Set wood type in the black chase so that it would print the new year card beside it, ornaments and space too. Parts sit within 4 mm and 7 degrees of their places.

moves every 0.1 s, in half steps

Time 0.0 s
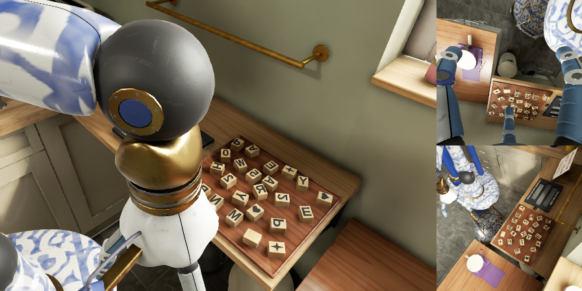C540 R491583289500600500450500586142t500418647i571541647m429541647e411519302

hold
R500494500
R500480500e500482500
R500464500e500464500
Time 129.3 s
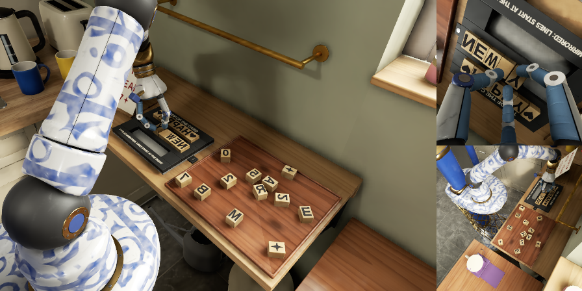C540 R464635431525594476431534564026t500482645i521509646m479509646e464536377

R503508497m507499498
R503508497
R503508497
hold
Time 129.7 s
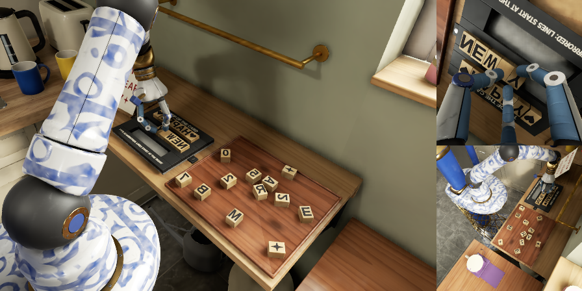C540 R464637430525594477431534564026t500482645i521509646m479509646e465536377

R501502498
R500500500
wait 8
R501498498
R503498497t500498500i495500498m505500498
R503496497t500493502i500503500m500503500
R503494497t500490502i504505501m496504501
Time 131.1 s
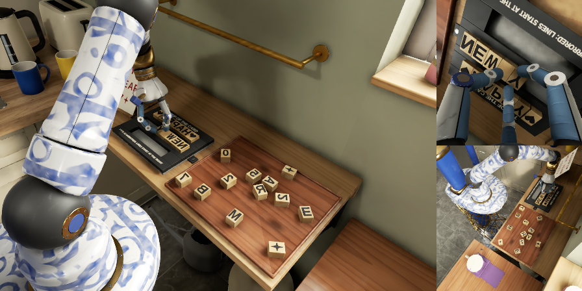C540 R464636430525594477431534564028t500480645i521510646m479511646e465536377

R501490498t500491502i505505501m495504501
R500484500t500496501i503502501m497502501
R502476501t500495500i505503500m495503500
R505470497503504500500
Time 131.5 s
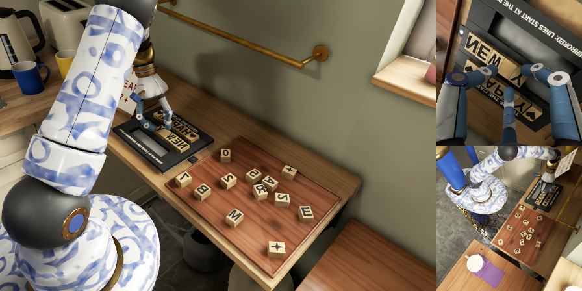C540 R464634430525594477431534564041t500472647i524514647m476514647e465534375

R520470483506514500500m497502500
R537472466507526501500
R562480448511542502500
R581490432516556503500
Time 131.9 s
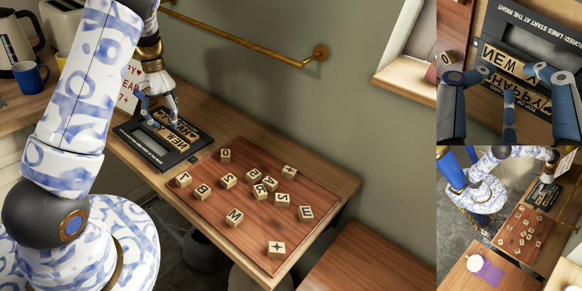C540 R472628423520595478443530577048t500468647i528516647m472516647e467528367

R591496423516564503500
R595500421514568505500
R598500421512570505500
R597500423510570506500
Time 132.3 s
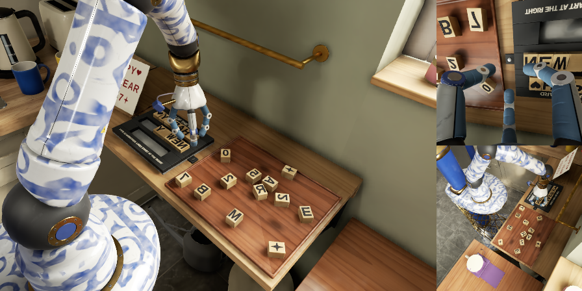C540 R491628407508598483486518597048t500468647i528516647m472516647e473520352

R596500424508570507500
R596500424506570508500
R597500426503568508500
R596500427501568508500
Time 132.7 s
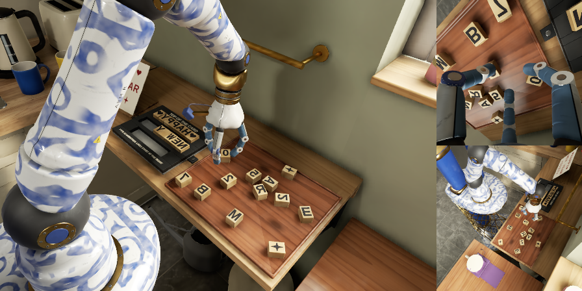C540 R510628391494599487534514593048t500468647i528516647m472516647e479519343

R597500428498570509500
R597500428498570509500
R599500427495568512500e555528474
R600500428492568512500e561536476
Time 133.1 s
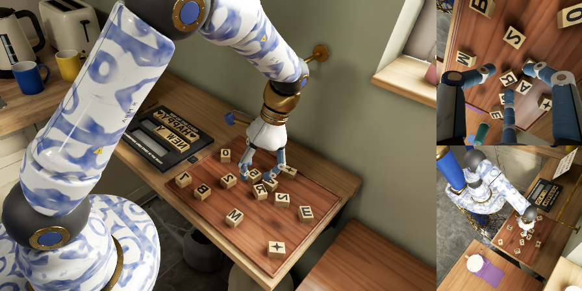C540 R527628378484598491570518570048t500468647i528516647m472516647e489523338

R602504430489568512500
R599510433489566512500
R590516440489560512500
R576518450489550512500
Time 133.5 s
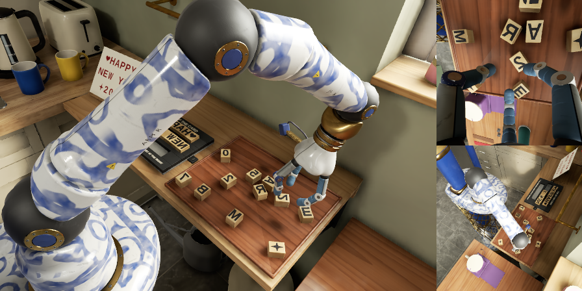C540 R550629362470595496592530523048t500468647i528516647m472516647e502534335

R550516467492532506500
R526514483496516502500
R508506494497506500500
hold
